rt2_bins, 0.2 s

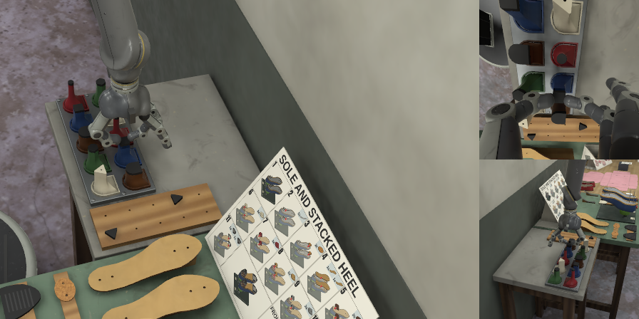R 539 -98 86, 0 0 -100, 98 17 0, 15, tips 0 -20 158, 30 94 176, 0 18 160, -30 95 177. Base. Camera 401 -1342 1437, 22 64 -74, 97 -20 12

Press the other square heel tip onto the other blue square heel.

0 128 128 127 128 128 128 254 128 128 128 128 128 128 128 128 128 128 128 128 128 128 128
